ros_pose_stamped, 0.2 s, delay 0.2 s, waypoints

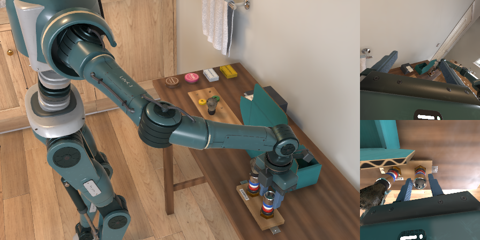R 436 -587 83, -1 2 -100, 16 -99 -2, 42. L 388 209 520, 65 -76 -7, -73 -64 23, 110. Base. Camera -71 -1198 962, 29 72 -63, 93 -38 -1
right_pose: {position: {x: 0.4356, y: -0.5869, z: 0.0830}, orientation: {x: -0.997, y: -0.082, z: 0.002, w: 0.009}}
right_gripper: {position: 0.0419}
left_pose: {position: {x: 0.3876, y: 0.2086, z: 0.5200}, orientation: {x: 0.696, y: -0.226, z: 0.581, w: 0.357}}
left_gripper: {position: 0.1100}
base: {forward: 0.0000, left: 0.0000, turn_left: 0.000}

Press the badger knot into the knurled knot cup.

right_pose: {position: {x: 0.4356, y: -0.5869, z: 0.0851}, orientation: {x: -0.996, y: -0.083, z: 0.003, w: 0.009}}
left_pose: {position: {x: 0.3876, y: 0.2086, z: 0.5210}, orientation: {x: 0.696, y: -0.226, z: 0.581, w: 0.357}}
base: {forward: -0.0005, left: 0.0004, turn_left: 0.000}
